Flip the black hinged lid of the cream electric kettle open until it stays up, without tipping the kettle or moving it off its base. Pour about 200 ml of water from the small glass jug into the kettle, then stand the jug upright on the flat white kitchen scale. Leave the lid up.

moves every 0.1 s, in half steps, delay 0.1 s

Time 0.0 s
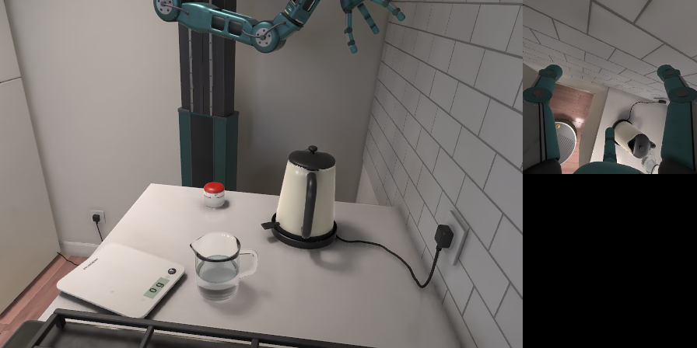C526 R586519537562576483474500403148t500416653i573542653m427542653e508527546

hold
R500506496495498497500t500506500i495497500m505497500
R501514489485492494500t500512500i490494500m510494500
R501520482475488491500i490494500m510494500
R503524479470488488500t500509500i491495500m509495500
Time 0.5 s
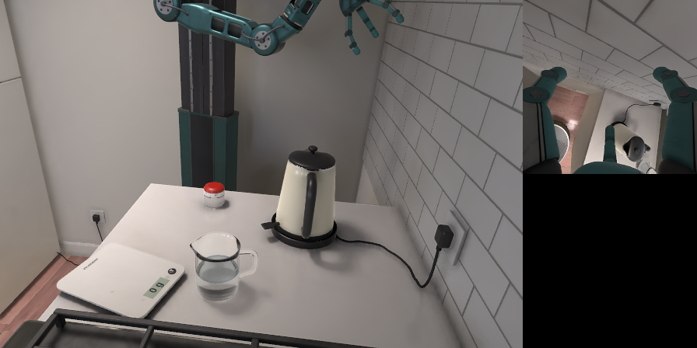C526 R586521536565573480478493403134t500424653i565538653m435538653e508529546

R501528478467488488500t500506500i491495500m509495500
R501528478466488490500t500505500i491495500m509495500
R501526478465488492500t500505500i491495500m509495500
R501526478465488494500t500507500i491495500m509495500
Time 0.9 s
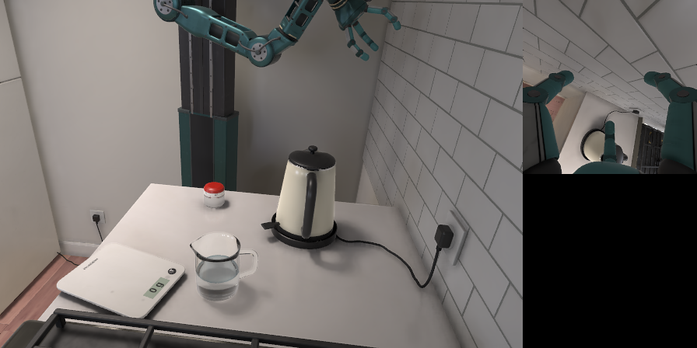C526 R587526530574561470486471405113t500433653i555532653m445532653e505537547

R502526480466490495500t500508500i490495500m509495500
R500524479465492496500t500508500i490494500m510494500
R500524479464492498500t500508500i490494500m510494500
R498524478463492500500t500508500i490494500m510494500
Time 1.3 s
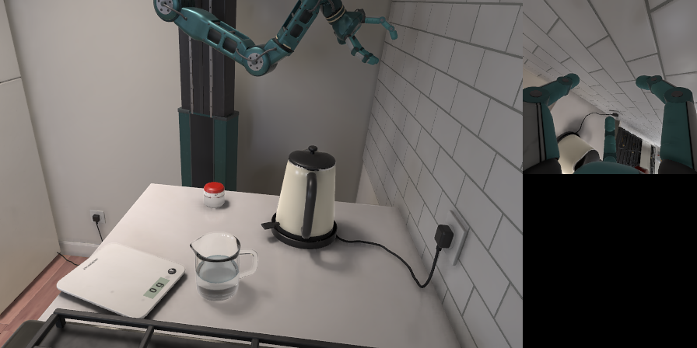C526 R588531525578549461491447416090t500442653i544525653m456526653e503545549

R498524478464492503500t500508500i490494500m510494500
R496524479465492505500t500508500i489494500m511494500
R496522479465492505500t500511500i495497500m505497500
R496522479464494507500t500512500i495497500m505497500
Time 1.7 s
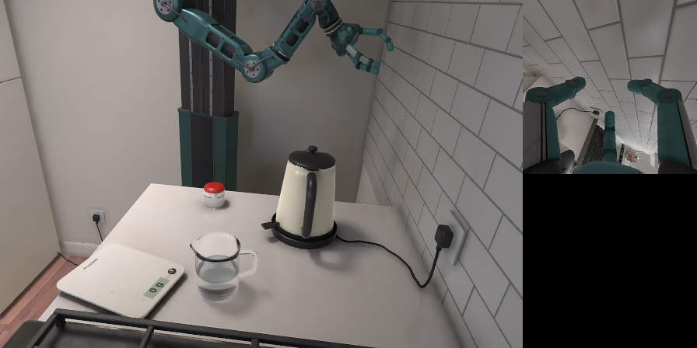C526 R587537520580539454498426433065t500452653i532519653m468519653e501551551

R493520480465494510500t500512500
R490520481466492511500t500503499i493496498m507496498
R490518481467492514500t500510496i485491494m515491494
R490520481466492515500t500503499i498499499m502499499
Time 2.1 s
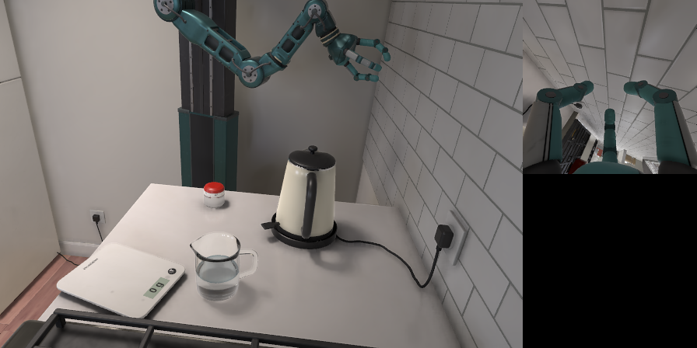C526 R586541516581531450507411455050t500463652i527516652m473516652e499555553

R489518480468492516500t500509498i494496498m507496498
R486516480468492516500t500499502i508505503m492505503
R485516482470490517500
R485514482471490518500i507504502
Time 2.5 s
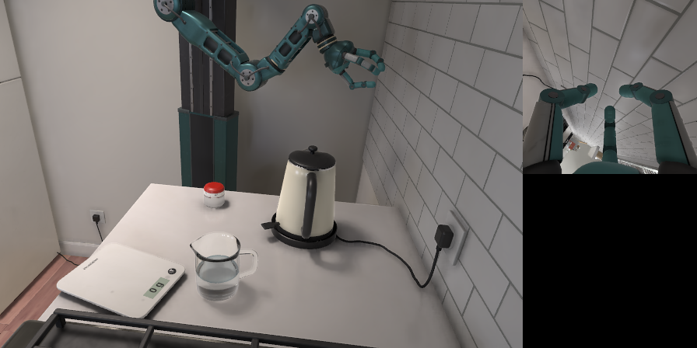C526 R583545511581528448522404482044t500468652i525515652m475515652e497559554

R483514481472490521500
R482514483471490523500
R482512483472488521500
R482510483474488522500
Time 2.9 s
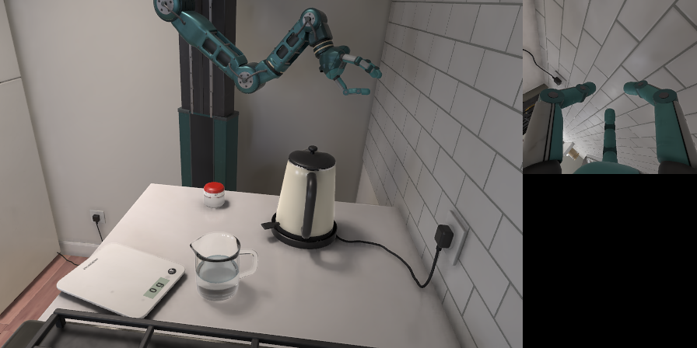C526 R579548507581530449538408506049t500467652i528516652m472516652e495561554

R479510484475488525500
R477510484475486525500
R477510484476486523500
R478508485477486524500
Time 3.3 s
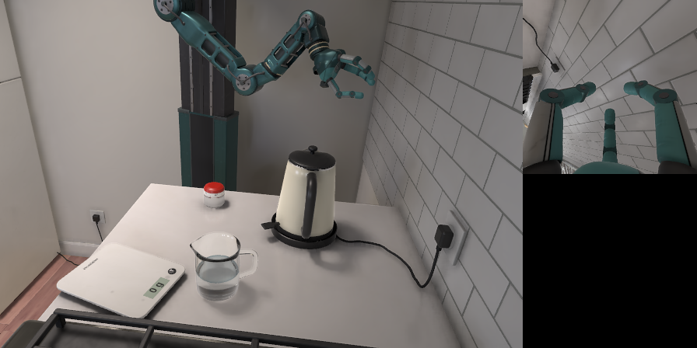C526 R574551503580535451552419528049t500467652i528516652m472516652e493563554

R477508484477486524500
R477508484477484524500
R476508486477484524500
R476506486479484525500
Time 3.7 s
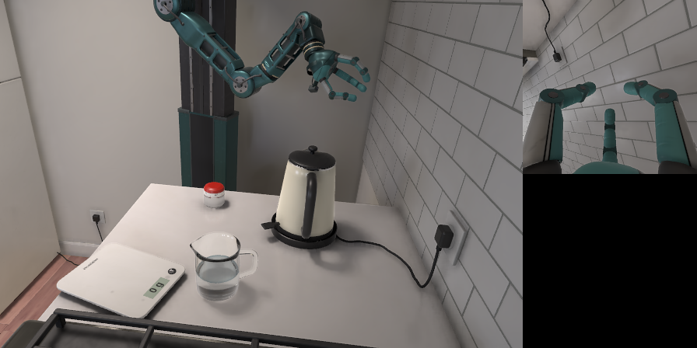C526 R569553500579541454561436547049t500467652i528516652m472516652e491564553

R476506486479482525500
R476506486477482524500
R474506485477482524500
R473506487479482525500
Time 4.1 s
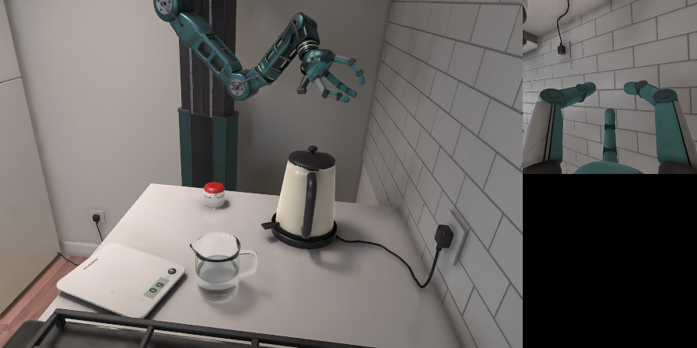C526 R564554497576548457563457565049t500467652i528516652m472516652e489566552

R475506488479482525500
R474506485480482523500
R474506485480482523500
R473506487478480522500
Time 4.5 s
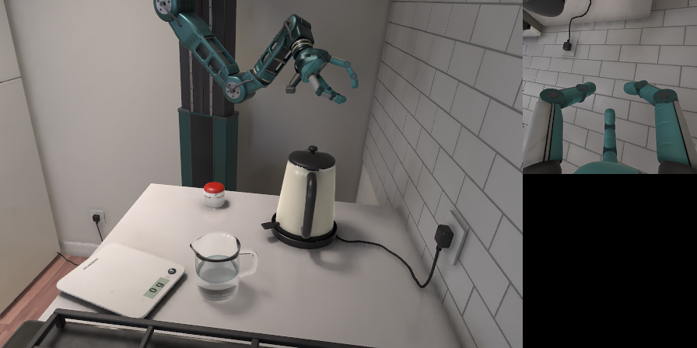C526 R558556494573556460559480578049t500467652i528516652m472516652e486569551

R473506487478480522500
R471508486477480524500
R471506486477480524500
R473506487478480522500
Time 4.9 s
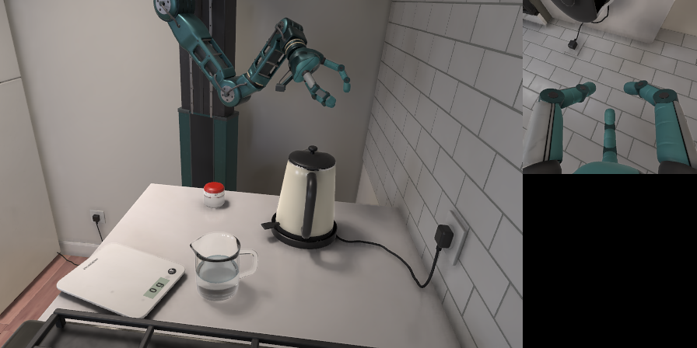C526 R552557491569561461549501587049t500467652i528516652m472516652e483571550

R472506484478482522500
R472508484478482522500
R472510484478480522500
R472508484477480521500
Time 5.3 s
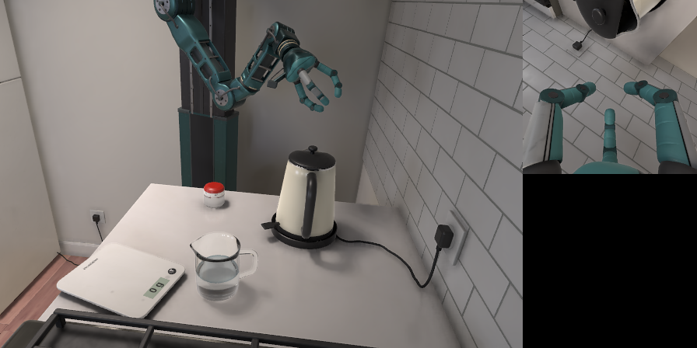C526 R545559487563566460531526591049t500467652i528516652m472516652e477575550

R471508486477482521500
R470508483477482521500
R472510484477482521500
R472512484475484520500
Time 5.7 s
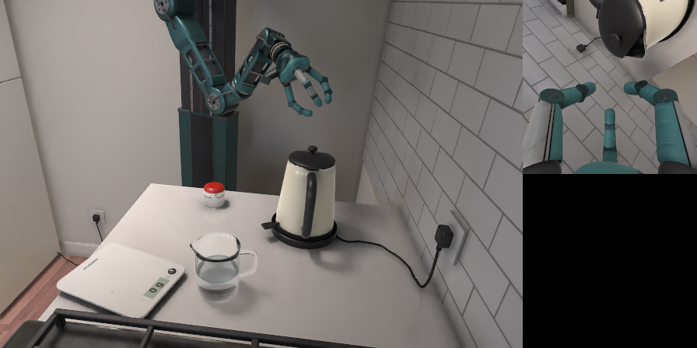C526 R539561484558569456512546588049t500467652i528516652m472516652e472579550

R471512481475484520500
R471512481476484523500
R471512481476484523500
R473512482474486522500
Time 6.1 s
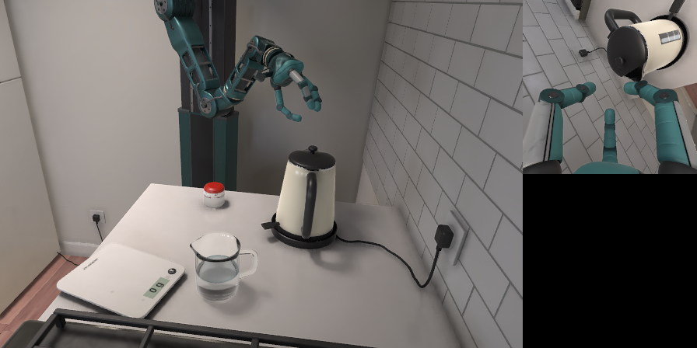C526 R533564480553569451495561579049t500467652i528516652m472516652e467582551

R473512482476488523500
R475512483476488523500
R478510485480490519500
R485508489486492513500
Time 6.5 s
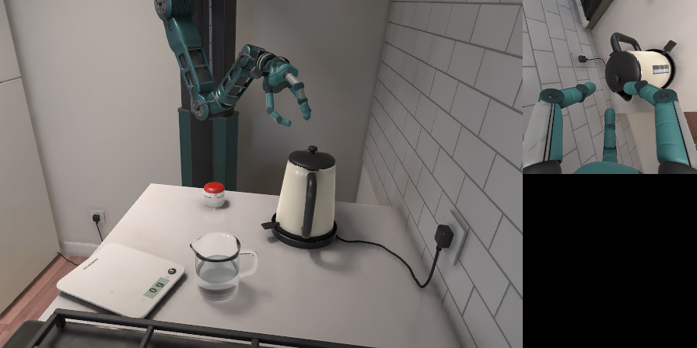C526 R527567475546567442475572564049t500467652i528516652m472516652e460585553

R490506494492496509500
hold
R500500500
hold
hold
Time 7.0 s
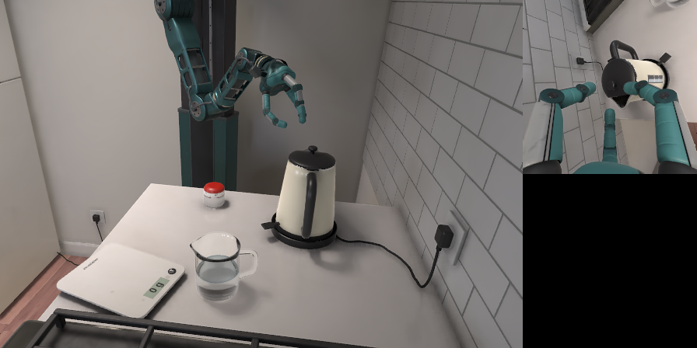C526 R526567474544567440471573561049t500467652i528516652m472516652e459586553

R501500498500498500500
R506504497499498502500
R515510490497496501500
R530522480496492502500
R542532471496490507500
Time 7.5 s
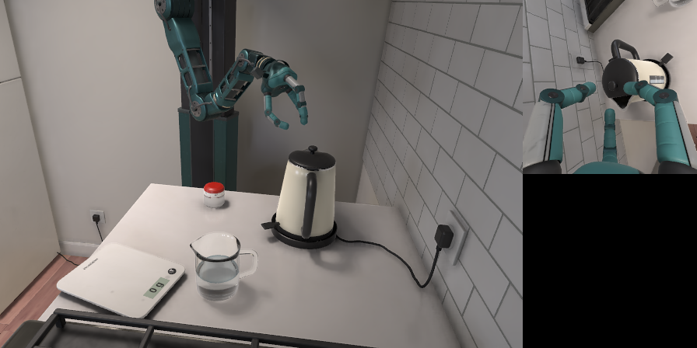C526 R527568473545567440469574560049t500467652i528516652m472516652e459586553

R545536470496490507500
R538536473495492504500
R525536480
R511534488500498500500
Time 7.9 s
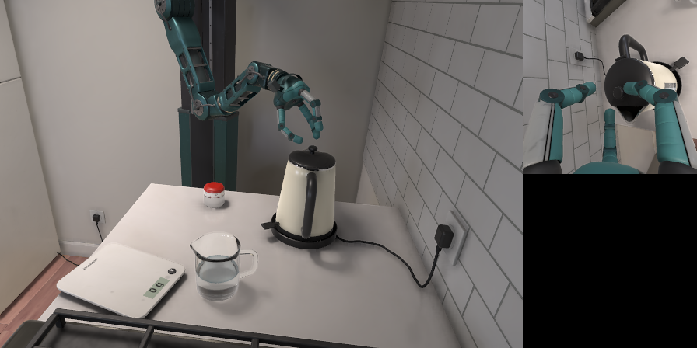C526 R537577467546567441461574555049t500467652i528516652m472516652e462584550

R503526495
R501520498
R501512498
R500506500
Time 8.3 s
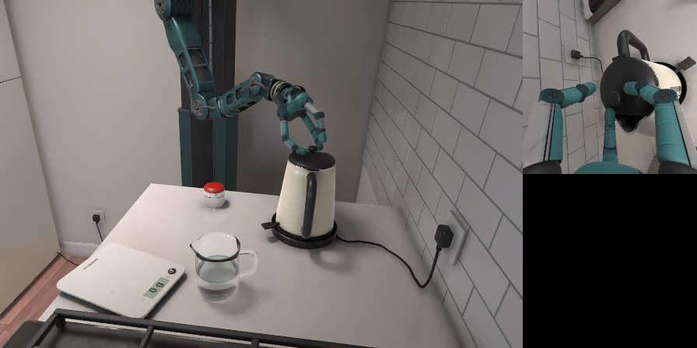C526 R538582465546567442461574555049t500467652i528516652m472516652e461584550

R500506500500500500500
hold
Ri502501501
hold
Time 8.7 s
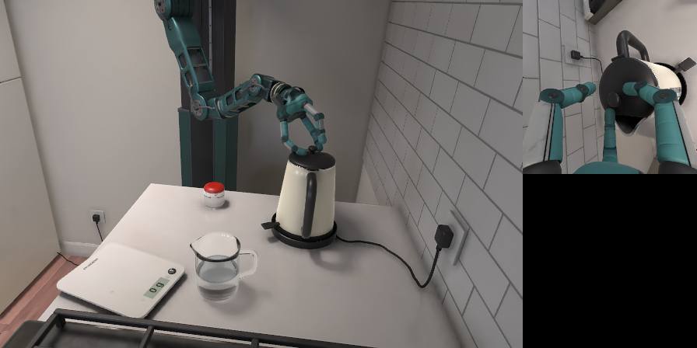C526 R538582465546567441461575554048t500467652i527516652m472516652e461584550

Rt500503500i500500501m502499500
Rt500508500i494497501m507496500
Rt500512500i491495501m510494500
Rt500512500i490494500m510494500
Rt500512500i490494500m511494500
Rt500511500i490494500m510494500
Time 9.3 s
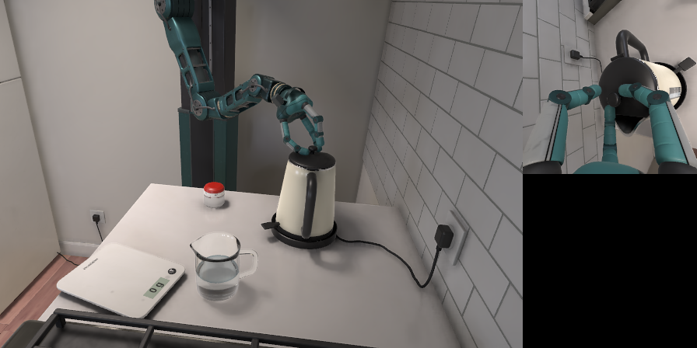C526 R538583465546567442461574555026t500480653i519511652m481511653e461584550

Rt500501499i496498498m503498498
Rt500503496i490495493m509495493
Rt500506493i484491488m516491488
Rt500509494i483490489m517490489
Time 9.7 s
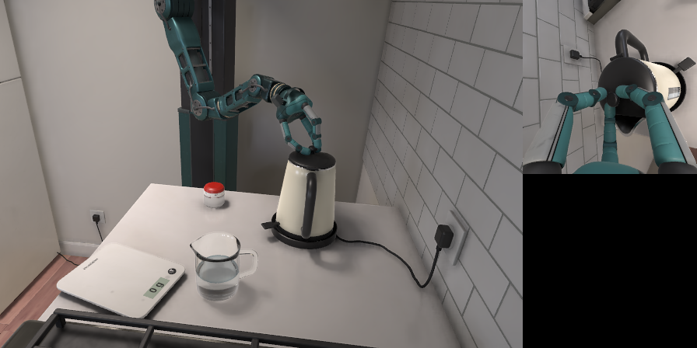C526 R538583465546567442461574555018t500486650i516509652m483510652e461584550

Rt500506497i484491491
Rt500504499
hold
R499494502503500499500
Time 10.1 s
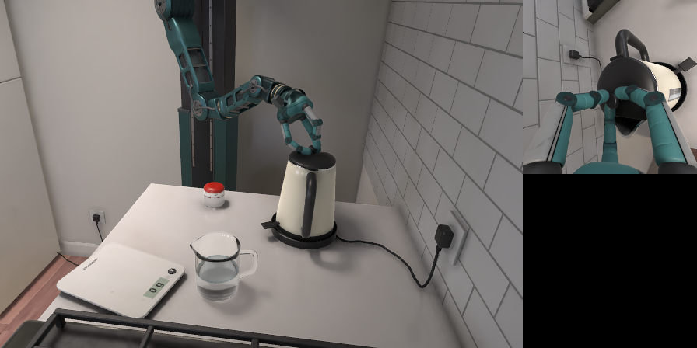C526 R538583465546567442461574555014t500489648i515509650m485509651e461584550

R500496500508500498500t500504497
R499488497514500496500
R498482495520500493500
R499478490528500491500t500504498
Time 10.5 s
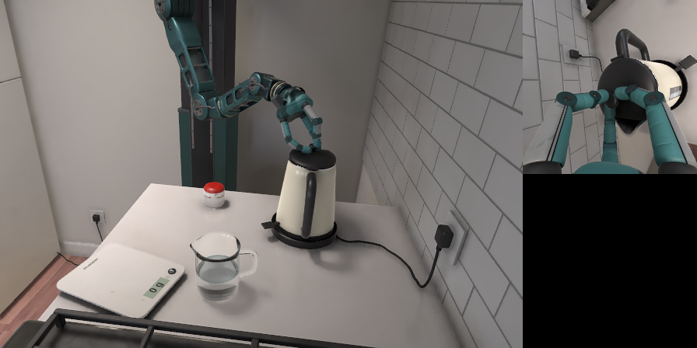C526 R538581464547570447463571560014t500489648i515509650m485509651e463582547

R497474485534500489500
R496474482535502490500
R497476480535502490500i486492492
R497478477535502490500
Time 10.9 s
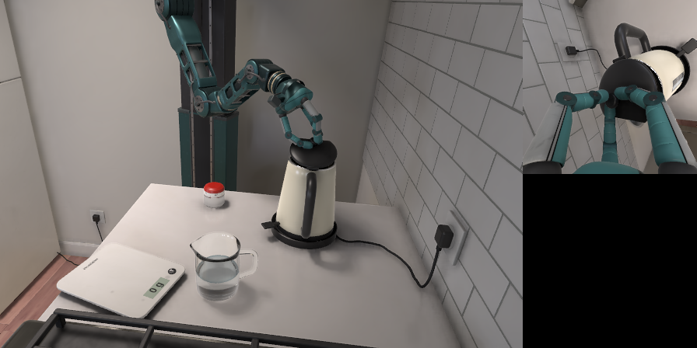C526 R538577461552578465468556577013t500489648i515508650m485509651e466575537

R497478477535504490500
R496480475535504490500
R497484473535504490500
R497486473534506492500
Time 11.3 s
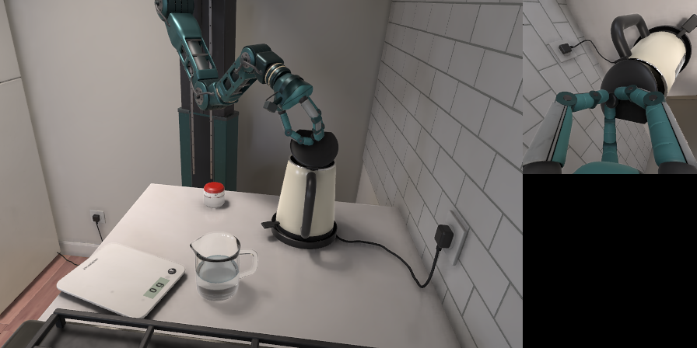C526 R537573456558580485474535590013t500489648i515508650m485508651e467566525

R495488472534506492500
R496490470534506492500
R496492470534506492500
R496496470534506492500m514492492
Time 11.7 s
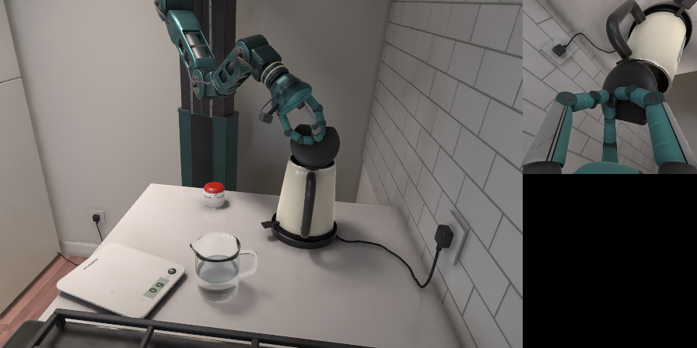C526 R536571451561579502478514597013t500489648i514508650m486508651e467557518

R494496469532506493500
R495498472529506493500
R497498477525506496500
R498498487515504497500
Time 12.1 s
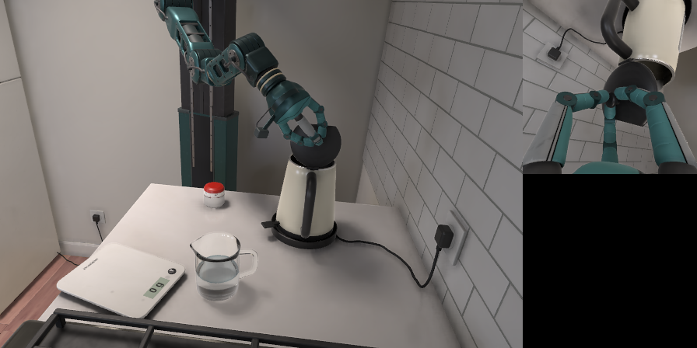C526 R535571444566572521482488598012t500490648i514508650m486508651e466540507

R498496495508502498500
hold
hold
hold
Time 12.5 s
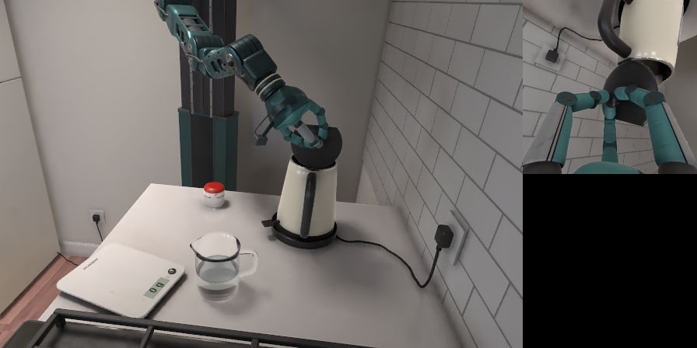C526 R535571443567570524483482597012t500490648i514508650m486508651e466536505

Rt500501499i493496496m507496496
R497496501t500501500i499500500m501500500
Rt500499500i501500500m499500500
Rt500498500i501501500m499501500
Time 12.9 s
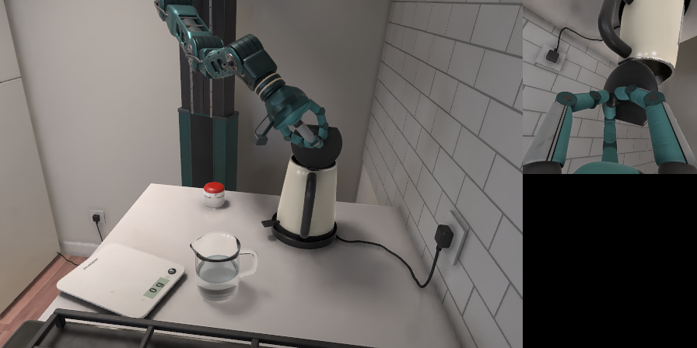C526 R535571443567570524483483597014t500490648i516509651m485509651e466537505

Rt500497500i501501499m499501499
Rt500496500i500500499m498501499
Ri501500499
Ri500500499
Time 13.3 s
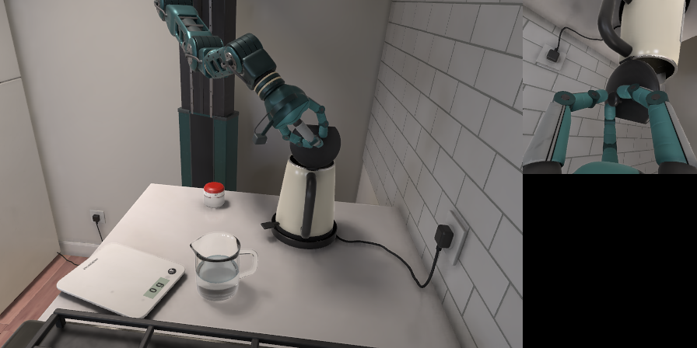C526 R535570443567570524484483597020t500486648i519511651m483510651e466536505

R494496499
R486486492
R476474489
R467464488
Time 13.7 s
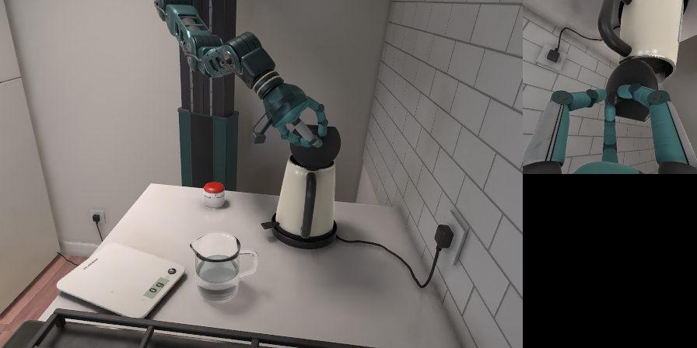C526 R533568442567570524484482597022t500485648i519511650m482510650e464535504

R463462488502500501500t500496502i500500501m498501501
R463460488503500499500t500493503i501501501m497501501
R471466490t500492504i502501502m497502502
R482480495t500494503i502501501
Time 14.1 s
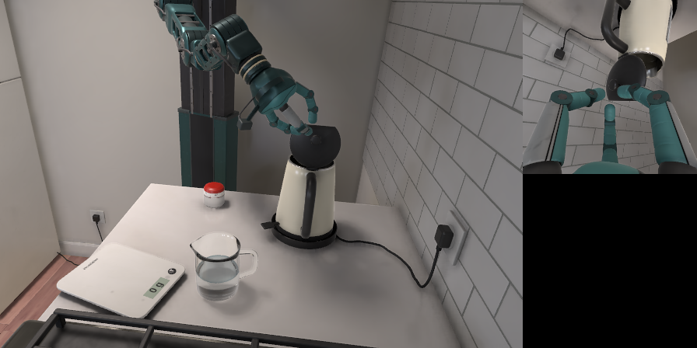C526 R526560439567570524484482597027t500480650i520511651m480511651e461532502

R492490498t500496502i502501501
R498496499
hold
Rt500499500
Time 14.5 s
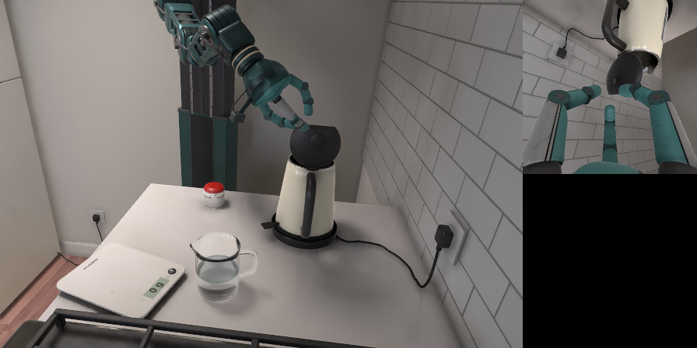C526 R524558438567570525484481597032t500476652i521512652m479512652e460531501

hold
R497500498499502502500t500494500i505503500m495503500
R493500496498502503500t500489500i510506500m490506500
R484504491493504508500t500484500i514508500m486508500
R467510481483506513500t500483500i516509500m484509500
